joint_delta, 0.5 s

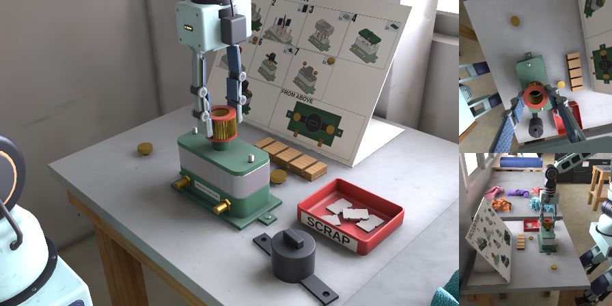R joints -16 6 -16 116 2 59 -91, 411 4 155, -1 0 -100, 100 0 -1, 51. Torso joints 280. Camera -55 -538 513, 57 64 -51, 73 -68 -5

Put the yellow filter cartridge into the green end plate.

R501507501508502485498494
